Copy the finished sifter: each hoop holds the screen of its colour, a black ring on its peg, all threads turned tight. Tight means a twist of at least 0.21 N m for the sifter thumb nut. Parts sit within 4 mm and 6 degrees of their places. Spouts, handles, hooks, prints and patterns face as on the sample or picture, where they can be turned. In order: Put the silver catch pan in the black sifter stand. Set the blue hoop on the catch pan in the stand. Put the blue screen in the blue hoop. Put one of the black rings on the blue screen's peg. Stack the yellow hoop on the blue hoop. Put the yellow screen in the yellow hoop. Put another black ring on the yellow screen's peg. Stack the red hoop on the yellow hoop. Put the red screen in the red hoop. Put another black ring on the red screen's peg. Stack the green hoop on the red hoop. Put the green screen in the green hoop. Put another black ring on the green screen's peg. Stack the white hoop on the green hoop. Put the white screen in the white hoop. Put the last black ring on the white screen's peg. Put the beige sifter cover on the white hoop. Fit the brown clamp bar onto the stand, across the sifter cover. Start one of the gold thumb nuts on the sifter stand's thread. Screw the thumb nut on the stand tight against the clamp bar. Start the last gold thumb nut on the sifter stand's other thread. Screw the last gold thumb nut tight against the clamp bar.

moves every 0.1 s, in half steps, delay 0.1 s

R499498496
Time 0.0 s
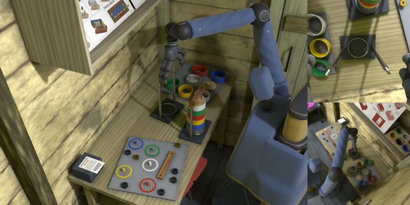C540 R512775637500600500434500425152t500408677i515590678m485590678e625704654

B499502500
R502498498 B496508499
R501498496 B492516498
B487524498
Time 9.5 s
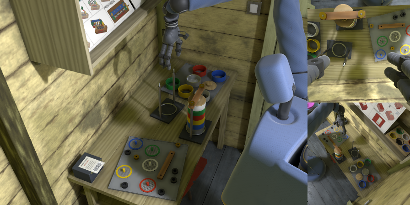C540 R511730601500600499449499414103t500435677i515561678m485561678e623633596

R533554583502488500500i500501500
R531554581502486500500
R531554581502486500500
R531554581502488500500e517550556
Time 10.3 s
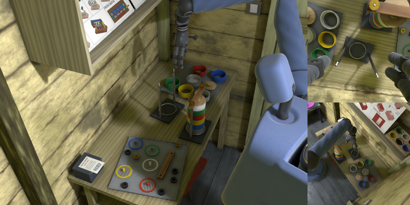C540 R525757640500600499467499406104t500436677i515563678m485562678e633652619

R528556578504486499500e514560550
R531562580502488500500e511556545
R530564578502488500500e508548537
R527564574502488502500e512564547
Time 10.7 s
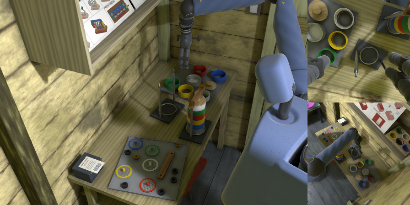C540 R532771659500600499477499403104t500436677i515563678m485562678e636662628

R527568572502488502500e510568547
R529572572502488500500e504560538
R527572570502488500500e504570540
R524574569502488502500e504572540
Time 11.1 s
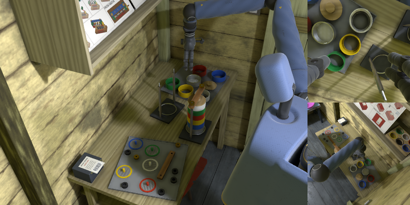C540 R538787676500600499487499401104t500436677i515563678m485562678e638675637

R526576566502488502500e504574538
R525574564502490500500e501578536
R526576566502490500500e496570529
R526576566502490502500e498574529
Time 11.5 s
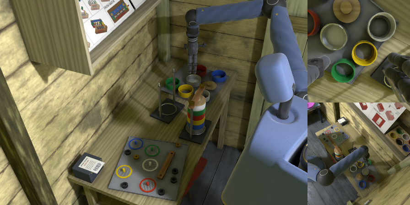C540 R544804692500600499496499400104t500436677i515563678m485562678e639691645

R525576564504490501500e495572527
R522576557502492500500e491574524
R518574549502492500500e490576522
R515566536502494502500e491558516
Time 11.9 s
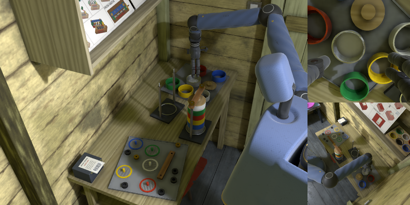C540 R549822707500600499503499400104t500436677i515563678m485562678e638705650

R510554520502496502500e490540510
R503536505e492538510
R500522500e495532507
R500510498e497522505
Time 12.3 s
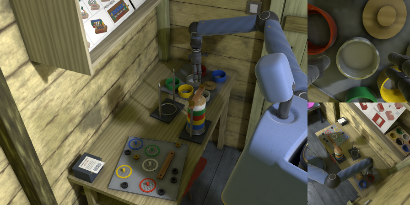C540 R552835713500600499507499400104t500436677i515563678m485562678e638715653

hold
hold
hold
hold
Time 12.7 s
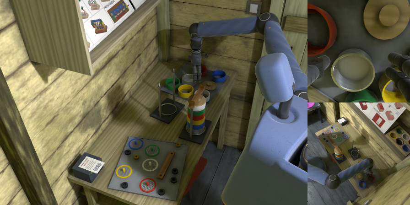C540 R552837713500600500507500400104t500436677i515563678m485562678e638717653

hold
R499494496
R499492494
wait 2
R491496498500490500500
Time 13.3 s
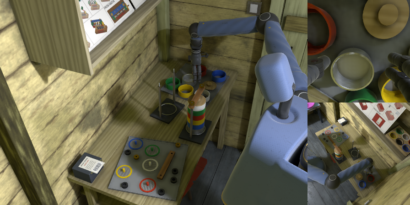C540 R552836712500600500507500400104t500436677i515563678m485562678e638717653

R480496502500480500500
R474498503502474500500
R476498503502472500500
R476496503500472500500e463512499
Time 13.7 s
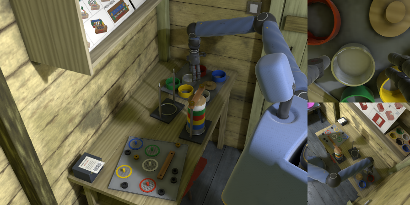C540 R548837713500600500520500402104t500436677i515563678m485562678e634716653

R476496501500472500500e464520501
R480498502502476500500e470520502
R484496501502484500500
R491496498500492500500
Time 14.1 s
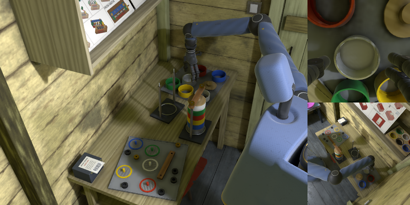C540 R543837715500600500540500408104t500436677i515563678m485562678e628718653

R497496496
hold
hold
R502502498
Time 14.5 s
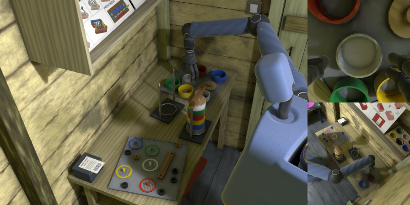C540 R542837715500600500543500410104t500436677i515563678m485562678e627718653

R501506496
R499512496
R499516496
R502520498
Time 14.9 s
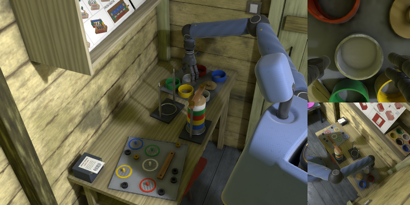C540 R542839715500600500543500410104t500436677i515563678m485562678e627719653

R502520498
R500518498
R499516496
R499514496
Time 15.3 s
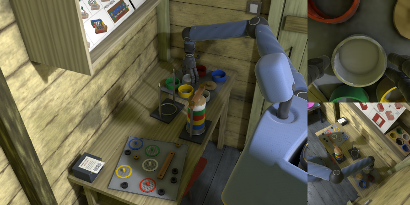C540 R542844715500600500543500410104t500436677i515563678m485562678e626722654

R502508498t500505500i500496500m500496500
R502502498i500495500m500495500
R501500496t500505500i500495500m500495500
Ri500495500m500495500
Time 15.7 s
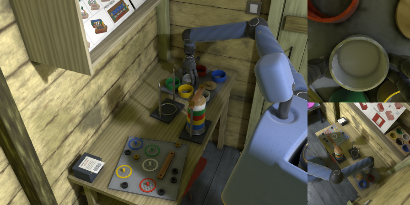C540 R542847715500600500543500410097t500440677i515559678m485559678e626723654

R500496498i500495500m500495500
Rt500497500i500499500m500495500
Ri500501500m500499500
Rt500504500i500497500m500498500
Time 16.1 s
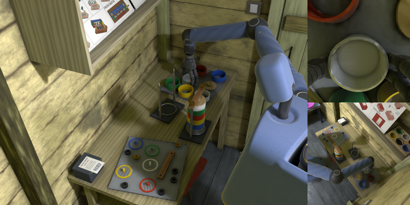C540 R542847715500600500543500410094t500439677i515556678m485555678e626724654

Rt500510500i500493500m500494500
Rt500515500i500489500m500490500
hold
R501494496t500513499i500489499m500489499
R501480496
R500462498
R500438498500502500500
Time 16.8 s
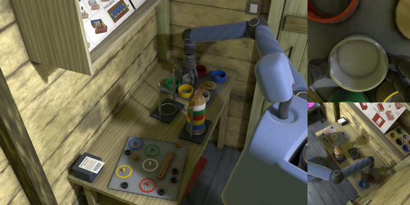C540 R542846715500600500543500410090t500441677i515555678m485553678e626723654

R499418496
R501402496e498458490
R503396493500502500500e498452488
R507394486e506454489
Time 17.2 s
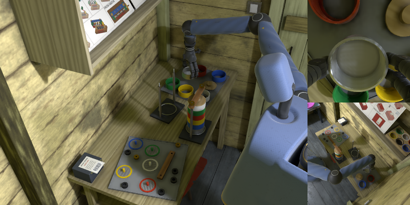C540 R542830715500600500542500409090t500441676i515554678m485553678e629715652

R516396476500502498500e514452487
R522402467500502498500
R528408459500504498500
R538416447
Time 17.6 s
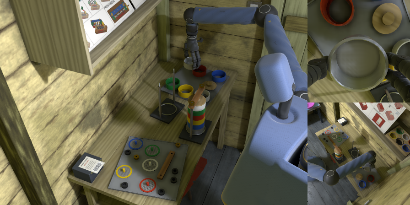C540 R545807710500600500541501409090t500441676i515554678m485553678e635702649

R543424438498502500500
R546430434498504500500e563476489
R545434432e558468484
R538434425498502498500e549456478
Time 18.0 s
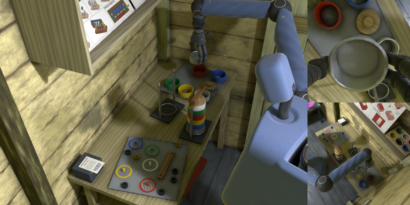C540 R554791698499600501538501408090t500441676i515554678m485553678e650695646

R522434420498504498500e535448472
R501438414e511430463
R476446413498502498500e487420458
R451458418498502498500e461438469
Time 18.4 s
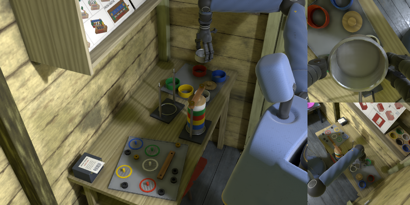C540 R559777681499600501536501407090t500441676i515554678m485553678e660682639

R430472428498504498500e444466487
R416486440e432484496
R412494447498502500500e426492499
R410496449500502500500e422494498
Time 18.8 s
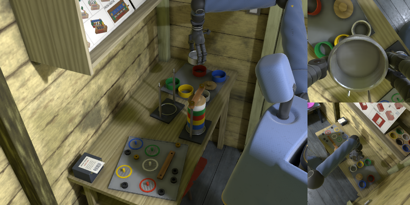C540 R545771666500600500534500406090t500441676i515554678m485553678e649671634

R408496449500502502500e420496496
R406496450500502502500e419500494
R408498451e417502492
R415502454498502502500e421504492
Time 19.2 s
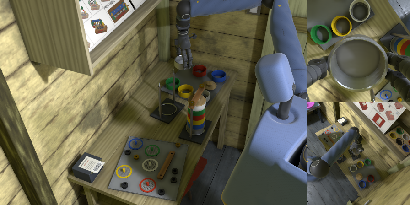C540 R525771656500600500532500405090t500441676i515554678m485553678e630669633

R422506459
R438512466500502502500
R456520474
R476520484
